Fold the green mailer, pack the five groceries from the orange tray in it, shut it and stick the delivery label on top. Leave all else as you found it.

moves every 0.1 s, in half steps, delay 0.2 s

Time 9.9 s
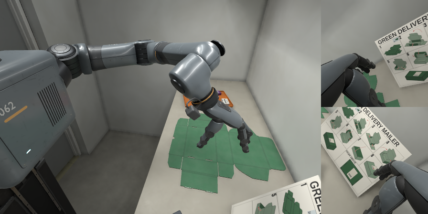C532 R506613242500600500600500495096t517487622i529606624m506607625r482607621e401604237 L541587335500600501400500505096t517513622i529394623m506393625r482393621e483543420

hold
B500500502
B500500506
B500500512
B500500519
B500500525
L499500504 B500500531
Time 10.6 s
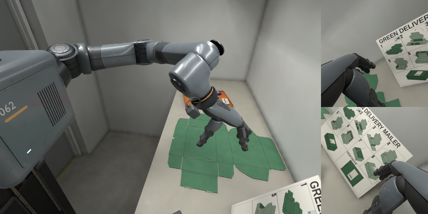C532 R508613243500600501600500496096t517487622i529606624m506607625r482607621e403604237 L541587337500600501400500503096t517513622i529394623m506393625r482393621e482543421

R502500502 B500500535
B500500540
R500498502 B500500545
B500500550
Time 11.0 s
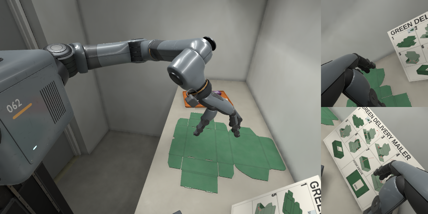C532 R516613255500600501600500505096t517487622i529606624m506607625r482607621e412604239 L540587351500600501400500495096t517513622i529394623m506393625r482393621e474543429

L500500502 B500500555
R500500502 B500500560
B500500563
B500500567
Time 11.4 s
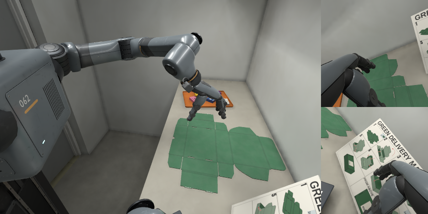C532 R527613275500600501598500520096t517487622i529606624m506607625r482607621e427604243 L537587374500600501402500480096t517513622i529394623m506393625r482393621e460543441

B500500572
L498498502 B500500575
B500500577
B500500580
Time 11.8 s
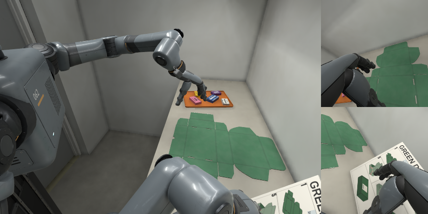C532 R537613304500600501592500540096t517487622i529606624m506607625r482607621e446604253 L527587403499600500408500460096t517513622i529394623m506393625r482393621e438543453

B500500582
B500500584
R500498502 B500500584
B500500585
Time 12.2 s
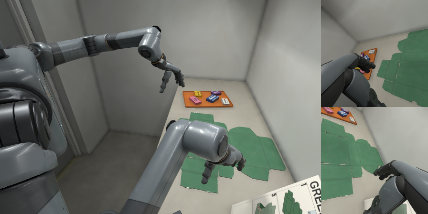C532 R542613340500600500580500561096t517487622i529606624m506607625r482607621e465604268 L508587434499600500420500439096t517513622i529394623m506393625r482393621e409543461

R498500500 B500500586
L498500500 B500500585
B500500585
B500500584
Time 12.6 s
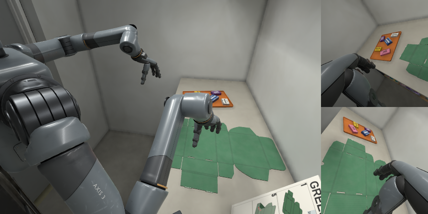C532 R536613379500600500561500579096t517487622i529606623m506607625r482607621e481604290 L479587460499600500439500421096t517513622i529394623m506393625r482393621e377543462

B500500583
B500500581
B500500578
B500500576
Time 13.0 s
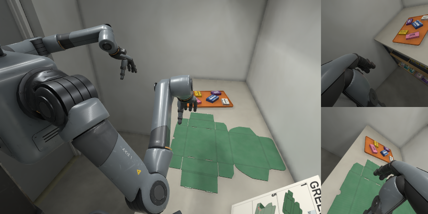C532 R521613415500600500539500592096t517487622i529606623m506607625r482607621e490604314 L445587479499600500461500408096t517513622i529394623m506393625r482393621e346543454

B500500573
B500500570
B500500566
L502500500 B500500562
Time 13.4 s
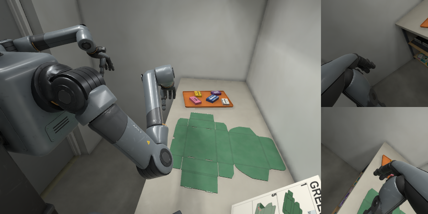C532 R500613443500600500517500599096t517487622i529606623m506607625r482607621e493604338 L411587488499600500483500401096t517513622i529394623m506393625r482393621e321543441

B500500558
R502500498 B500500553
B500500548
B500500543
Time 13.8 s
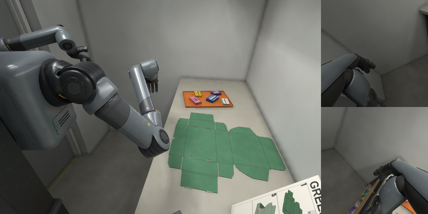C532 R478613462500600500498500600096t517487622i529606623m506607625r482607621e491604358 L382587489500600500502500400096t517513622i529394623m506393625r482393621e303544426

L502498498 B500500538
B500500533
B500500527
R502500498 L502500500 B500500522
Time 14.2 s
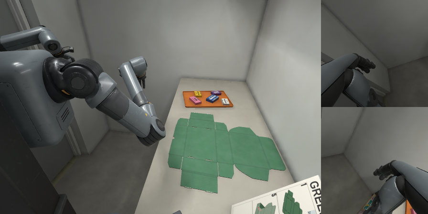C532 R461613473500600500484500599096t517487622i529606623m506607625r482607621e488604371 L362587487500600500516500401096t517513622i529394623m506393625r482393621e292543413

B500500516
R502500498 L502500500 B500500510
hold
R502500500
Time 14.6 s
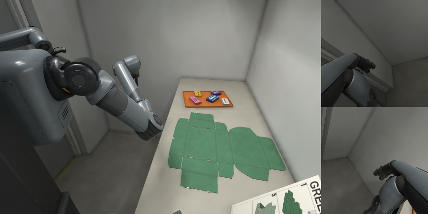C532 R451613477500600500477500597096t517487622i529606623m506607625r482607621e485604378 L352587485500600500523500403096t517513622i529394623m506393625r482393621e287543406

hold
hold
hold
hold
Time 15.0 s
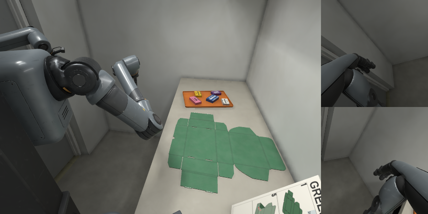C532 R451613478499600500476500597096t517487622i529606623m506607625r482607621e485604379 L351587484499600500524500403096t517513622i529394623m506393625r482393621e287543405

B501500499
B507500497
B515500493
B523500488
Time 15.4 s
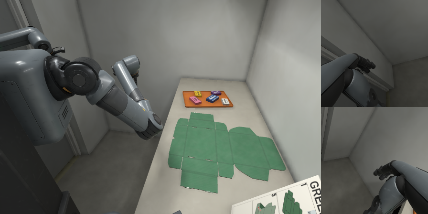C532 R451613478499600500477500597096t517487622i529606623m506607625r482607621e485604379 L351587485499600500523500403096t517513622i529394623m506393625r482393621e287543405

B530500484
B538499480
B545499477
R502502502 B550499475
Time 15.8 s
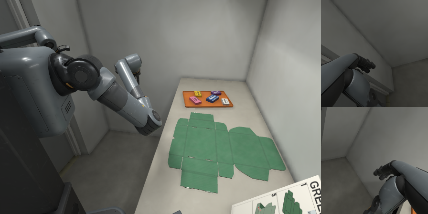C532 R454613486500600500480500598096t517487622i529606623m506607625r482607621e484604385 L354587497499600500520500402096t517513622i529394623m506393625r482393621e287543418

L502502502 B555499474
L501502504 B559498470
B564498468
R502502502 B566498468
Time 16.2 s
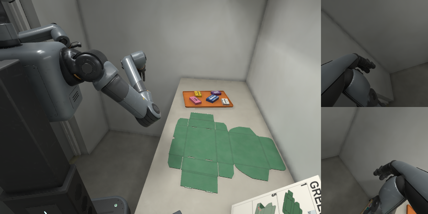C532 R461613503500600500488500599096t517487622i529606623m506607625r482607621e483604399 L363587521499600500512500401096t517513622i529394623m506393625r482393621e289543446

B568498467
B568498466
B569498466
B566498467
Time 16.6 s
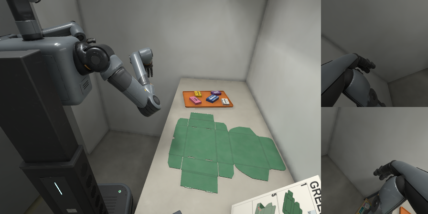C532 R472613524500600500498500600096t517487622i529606624m506607625r482607621e484604417 L377587553499600500502500400096t517513622i529394623m506393625r482393621e295543485

B565498467
B562498469
B557498472
B552498475
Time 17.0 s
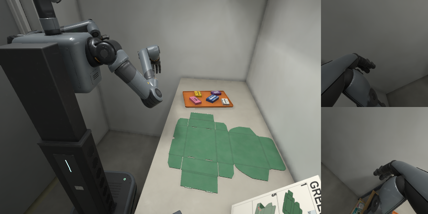C532 R485613544500600500509500600096t517487622i529606623m506607625r482607621e486604436 L393587582499600500491500400096t517513622i529394623m506393625r482393621e305543523

B546499479
B540499482
R498498498 L497498495 B533499484
B526499487
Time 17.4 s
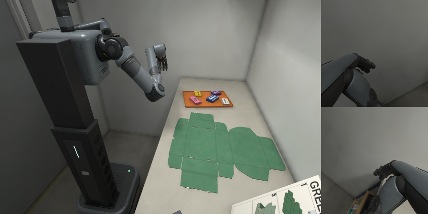C532 R497613558499600500516500599096t517487622i529606623m506607625r482607621e489604451 L408587603499600500484499401096t517513622i529394623m506393625r482393621e316543552

B518499492
B510500497
B503500498
B499500494
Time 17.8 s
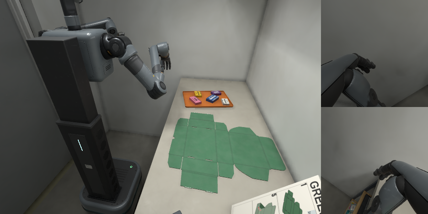C532 R502613564499600500520500598096t517487622i529606623m506607625r482607621e491604459 L415587612499600500480499402096t517513622i529394623m506393625r482393621e322543567

B498500487
B497500478
B496500471
L504500501 B496500465
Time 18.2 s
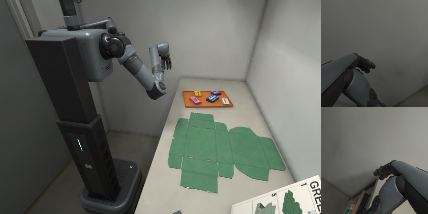C532 R504613561500600500522500598096t517487622i529606623m506607625r482607621e491604458 L417587611500600500478500402096t517513622i529394623m506393625r482393621e324543568

R501498496 B495500460
R501498496 B494500455
L500498498 B493500449
B493500444
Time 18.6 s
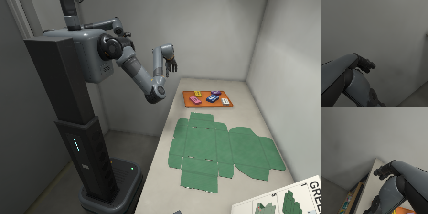C532 R513613546500600500532500595096t517487622i529606623m506607625r482607621e489604446 L433587605499600500468500405096t517513622i529394623m506393625r482393621e334543572

L502500498 B492500439
B492500434
R500500498 B491500428
B490500425
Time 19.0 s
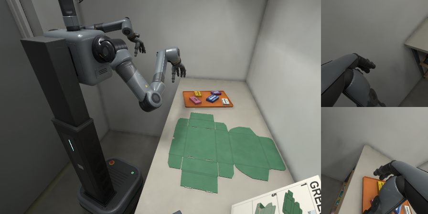C532 R525613520500600500548500588096t517487622i529606623m506607625r482607621e484604426 L456587592499600500452500412096t517513622i529394623m506393625r482393621e352543577

B490500423
R498498498 B490500420
L500500500 B489501416
B489501415
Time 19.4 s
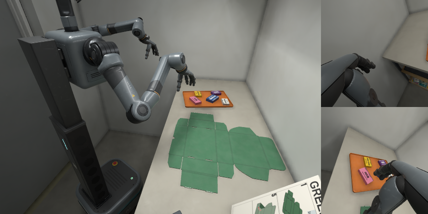C532 R533613484500600500566500575096t517487622i529606623m506607625r482607621e472604402 L482587570499600500434500425096t517513622i529394623m506393625r482393621e377543578

B489501414
B489501414
B489501413
B489501415
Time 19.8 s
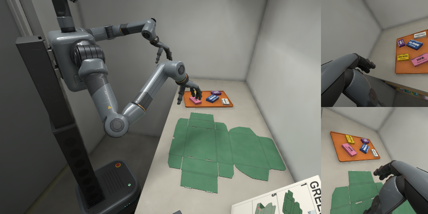C532 R532613442500600501583500556096t517487622i529606623m506607625r482607621e453604379 L504587538499600500417500444096t517513622i529394623m506393625r482393621e404543573

B489501417
B490501419
B490501421
B490501425
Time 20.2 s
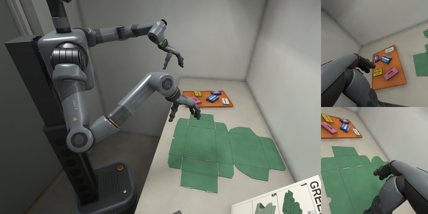C532 R520613403500600501594500533096t517487622i529606623m506607625r482607621e428604361 L518587502499600501406500467096t517513622i529394623m506393625r482393621e430543561

B490501429
B491501433
B492501437
B493500442
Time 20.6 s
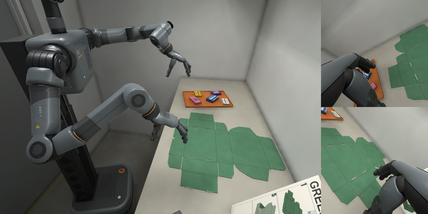C532 R502613371500600501599500511096t517487622i529606623m506607625r482607621e402604351 L522587468500600501401500489096t517513622i529394623m506393625r482393621e450543545

R502500502 L500500502 B493500448
B494500453
B495500459
B495500465
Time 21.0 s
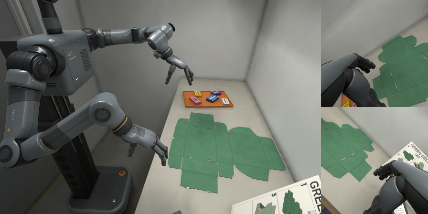C532 R483613350500600501600500494096t517487622i529606623m506607625r482607621e380604347 L520587442500600501400500506096t517513622i529394623m506393625r482393621e462543530

R502500502 L502500502 B496500472
B497500479
L501500504 B498500486
R502500502 B499500492
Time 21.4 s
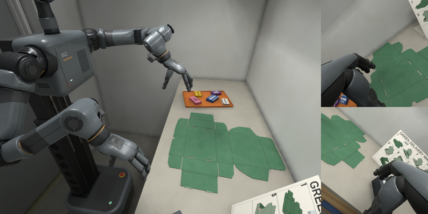C532 R471613339500600501599500483096t517487622i529606623m506607625r482607621e367604347 L516587428500600501401500517096t517513622i529394623m506393625r482393621e469543519

hold
hold
hold
R500502500 L500502500 B500500500
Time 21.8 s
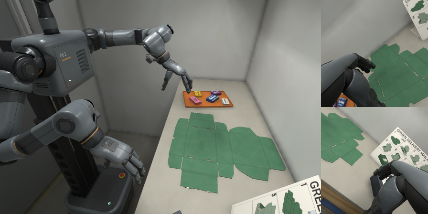C532 R468613337500600500598500481096t517487622i529606623m506607625r482607621e364604347 L515587425500600501402500519096t517513622i529394623m506393625r482393621e470543516

R500510500e500512500 L500510500e500512500
R500524500e500526500 L500524500e500526500
R500538500e500536500 L500538500e500536500
R500546500e498542502 L500546500e500542500
R500552500e495544503 L500552500e500546500
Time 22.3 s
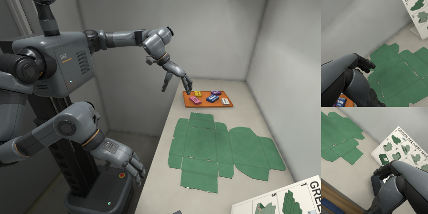C532 R468616337500600500598500481096t517487622i529606623m506607625r482607621e364606347 L515589425500600501402500519096t517513622i529394623m506393625r482393621e470546516

R500548500e498542502 L500548500e500544500
R498540500e500540500 L498540500e500540500
R498538500e500540500 L498538500e500540500
R500540500e500540500 L500540502e500540500
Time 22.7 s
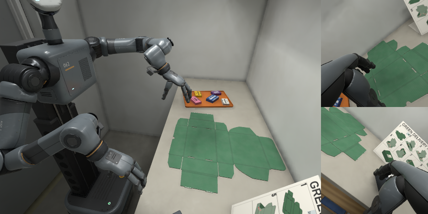C532 R468626337500600500598500481096t517487622i529606623m506607625r482607621e363616347 L516600425500600501402500519096t517513622i529394623m506393625r482393621e470556516

R500540500e500540500 L500540500e500540500
R500538500e500540500 L500538500e500540500
R500536500e500538500 L500536500e500538500
R500538502e500538500 L500538502e500538500
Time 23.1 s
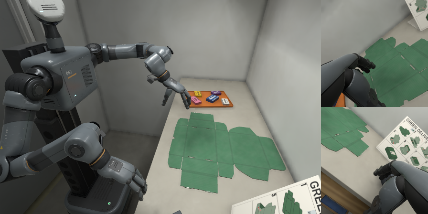C532 R468635337500600500598500481096t517487622i529606623m506607625r482607621e363624347 L515609425500600501402500519096t517513622i529394623m506393625r482393621e470565517

R500538502e500540500 L500538500e500538500
R500538500e500540500 L500540500e500540500
R500534500e502538498 L500534500e500536500
R500522500e505534495 L500522500e500530500
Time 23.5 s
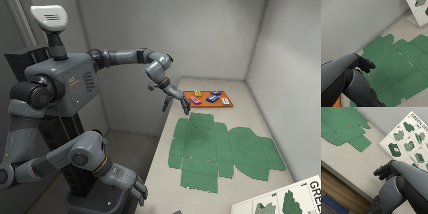C532 R468644337500600500598500481096t517487622i529606623m506607625r482607621e363633347 L515618425500600501402500519096t517513622i529394623m506393625r482393621e470573517

R500508500
hold
hold
hold
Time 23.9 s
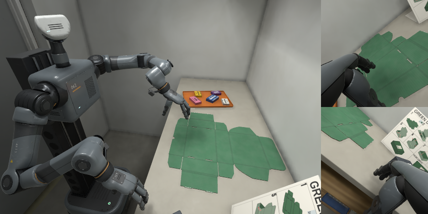C532 R468649337500600500598500481096t517487622i529606623m506607625r482607621e364640347 L515623425500600501402500519096t517513622i529394623m506393625r482393621e470579517

hold
hold
L498502498498500502500
L495504493493498503500
L490508484487496508500e500508502
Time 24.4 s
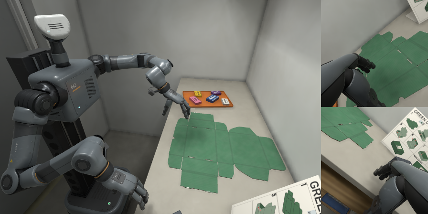C532 R468649337500600500598500481096t517487622i529606623m506607625r482607621e364640347 L516623425500600501402500519096t517513622i529394623m506393625r482393621e470579516

L486512476478496513500e499504506
L483514467469492518500e497510506
Re498498502 L480512460462488523500e497516508
L475510454455484528500e497518510
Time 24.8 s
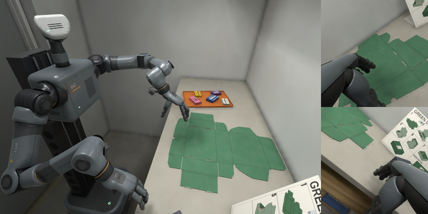C532 R468649337500600500598500481096t517487622i529606623m506607625r482607621e364640347 L513624421494599490402496517096t517513622i529394623m506393625r482393621e470580517

L473506451450480535500e497522508
L476492446443476542500e497516510
L482486447438468547500e494524513
L491474450433462555500e491528517
